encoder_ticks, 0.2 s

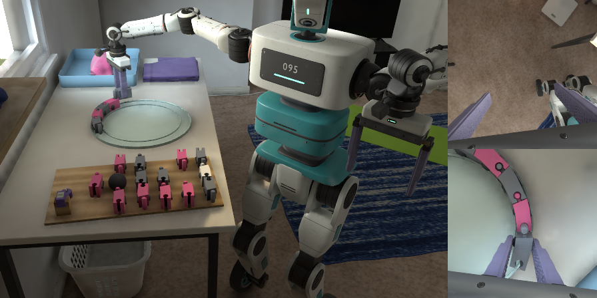R joints 82 108 -99 56 -79 78 -39, 135 -790 66, 0 0 -100, -24 -97 0, 38. L joints 2 119 15 122 123 -89 35, 319 353 276, 0 0 -100, 0 -100 0, 128. Torso joints 372. Base. Camera 1151 555 821, -67 -52 -53, -63 78 3
2986,3274,921,2684,1150,2934,1602,38,2075,3397,2223,3435,3452,1038,2445,128,372,0,0,2048

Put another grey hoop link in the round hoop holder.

2991,3260,864,2671,1184,2891,1594,0,2075,3397,2223,3435,3451,1038,2445,128,372,0,0,2048
